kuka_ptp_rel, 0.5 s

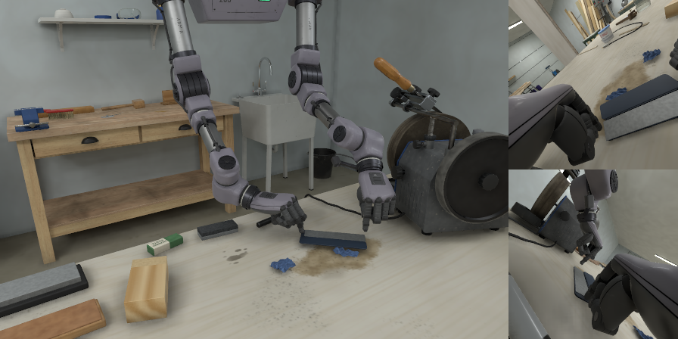R joints 6 -7 55 90 -40 -115, 453 -1 16, 40 42 -81, 57 58 58, 0, tips 21 44 80, 20 47 124, 5 44 74, -11 40 66, -27 38 60. L joints 11 -8 62 14 -33 -31, 533 145 34, 11 -6 -99, -93 35 -12, 0, tips 21 -44 80, 20 -46 124, 5 -44 74, -11 -40 67, -27 -38 60. Torso joints 720. Base. Camera 1214 -404 468, -89 33 -32, 35 94 -2

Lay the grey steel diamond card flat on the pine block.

R: PTP_REL {A1 2.96, A2 0.26, A3 -1.08, A4 -9.39, A5 -6.07, A6 5.89}
L: PTP_REL {A1 0.26, A2 0.11, A3 -0.37, A4 -2.03, A5 -0.35, A6 1.74}
